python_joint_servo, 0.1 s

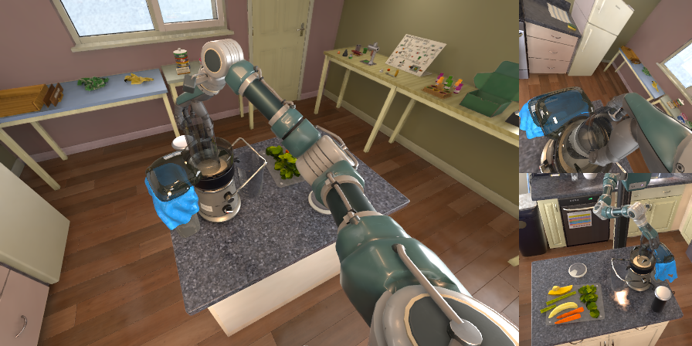R joints 71 30 -39 75 66 -85 -7, 675 -125 383, -2 4 -100, 79 61 1, 79, tips 14 -2 124, 21 90 125, 5 93 126, -13 90 122, -27 88 109. Torso joints 914. Base. Head -28 45. Camera 126 -42 724, 62 -33 -71, -47 -88 0
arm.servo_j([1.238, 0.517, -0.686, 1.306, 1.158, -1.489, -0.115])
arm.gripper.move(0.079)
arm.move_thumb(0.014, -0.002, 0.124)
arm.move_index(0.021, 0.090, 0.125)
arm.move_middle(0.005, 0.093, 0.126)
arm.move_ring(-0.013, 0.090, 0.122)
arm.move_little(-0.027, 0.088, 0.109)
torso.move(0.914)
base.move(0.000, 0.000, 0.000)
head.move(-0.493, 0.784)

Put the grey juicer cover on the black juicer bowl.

arm.servo_j([1.249, 0.503, -0.686, 1.264, 1.190, -1.503, -0.185])
arm.gripper.move(0.064)
arm.move_thumb(0.015, 0.045, 0.120)
arm.move_index(0.020, 0.063, 0.123)
arm.move_middle(0.005, 0.076, 0.123)
arm.move_ring(-0.011, 0.082, 0.122)
arm.move_little(-0.028, 0.089, 0.109)
base.move(0.000, 0.000, -0.001)
